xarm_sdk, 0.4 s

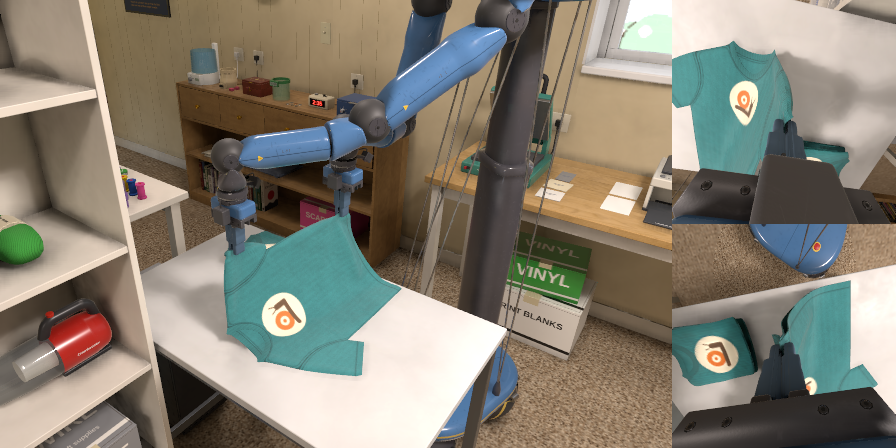R 410 132 211, 0 0 -100, -68 74 0, 4. L 689 281 212, 0 0 -100, 68 -74 0, 4. Base. Camera 673 1328 823, -18 -86 -47, -98 19 2
right.set_servo_cartesian([409.7, 132.1, 211.3, -179.8, 0.1, -137.4])
right.set_gripper_position(38)
left.set_servo_cartesian([689.2, 281.0, 212.4, 179.9, 0.1, 42.6])
left.set_gripper_position(33)
base.move(0.0, 0.0, 0.0)

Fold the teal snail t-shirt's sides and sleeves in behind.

right.set_servo_cartesian([417.8, 129.7, 216.6, -177.4, 0.1, -134.5])
right.set_gripper_position(1)
left.set_servo_cartesian([688.6, 292.6, 225.2, 177.9, -0.3, 45.4])
left.set_gripper_position(0)
